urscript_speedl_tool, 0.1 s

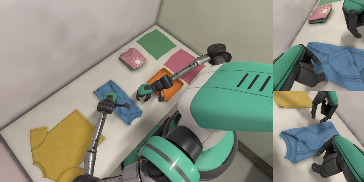R 123 912 416, -2 99 -14, -99 0 14, 11, tips 15 29 124, 16 65 125, 6 44 74, -10 40 66, -21 39 60. L -41 902 380, 11 99 0, 1 -1 -100, 11, tips 15 -28 124, 15 -65 125, 7 -44 74, -10 -40 66, -21 -39 60. Base. Camera 992, 9 88 46, 100 -10 0

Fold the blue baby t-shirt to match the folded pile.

speedl(in_tool([0.000, 0.000, 0.000, 0.00, 0.00, 0.00]), a=5) # right
rq_move(227) # right
set_thumb([0.000, 0.000, 0.000]) # right
set_index([0.000, 0.000, 0.000]) # right
set_middle([0.000, 0.000, 0.000]) # right
set_ring([0.000, 0.000, 0.000]) # right
set_little([0.000, 0.000, 0.000]) # right
speedl(in_tool([0.000, 0.000, 0.000, 0.00, 0.00, 0.00]), a=5) # left
rq_move(225) # left
set_thumb([0.000, 0.000, 0.000]) # left
set_index([0.000, 0.000, 0.000]) # left
set_middle([0.000, 0.000, 0.000]) # left
set_ring([0.000, 0.000, 0.000]) # left
set_little([0.000, 0.000, 0.000]) # left
set_base([0.014, 0.019, -0.01])
